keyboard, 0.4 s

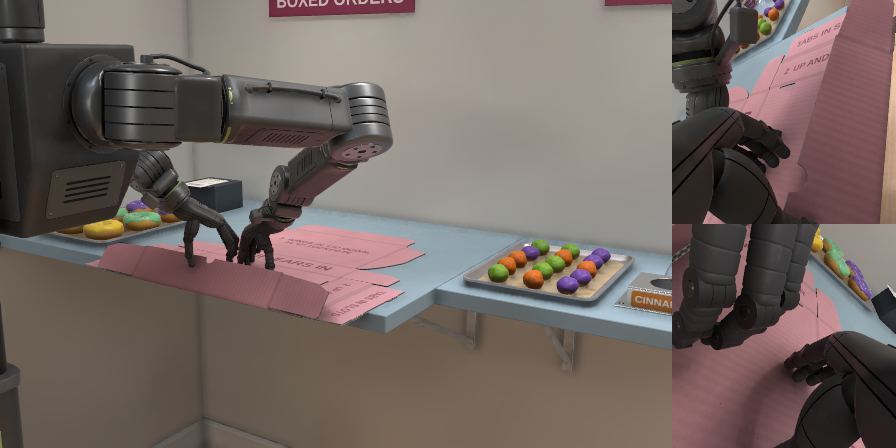R -152 400 1398, -2 100 4, -65 -5 76, 81, tips 17 -11 102, 18 89 104, 4 85 105, -11 90 102, -24 88 86. L -227 363 1323, 7 100 1, -98 7 -19, 54, tips 11 -6 105, 17 -73 105, 4 -73 105, -10 -73 102, -23 -75 92. Base. Camera 1262, 0 22 98, 100 0 0

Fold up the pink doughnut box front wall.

R> f2 x11 thumb 1 0 0 middle -1 4 1 L> d2 r1 w8 x14 thumb 2 0 0
